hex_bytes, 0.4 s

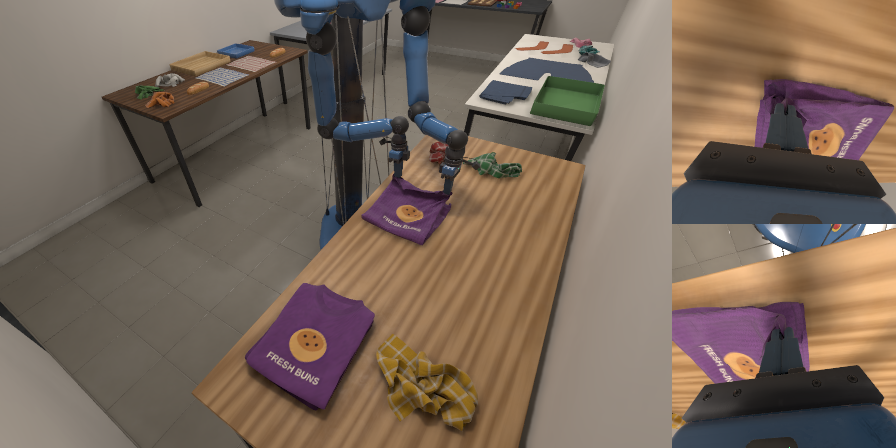R 246 899 1276, 4 99 -12, 56 7 82, 5. L 436 899 1145, -1 99 -12, -56 -11 -82, 3. Base. Camera 1798, -3 68 73, 100 4 0

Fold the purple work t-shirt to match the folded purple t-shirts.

800800800800800800ED8800800800800800800FFF76093B7FE
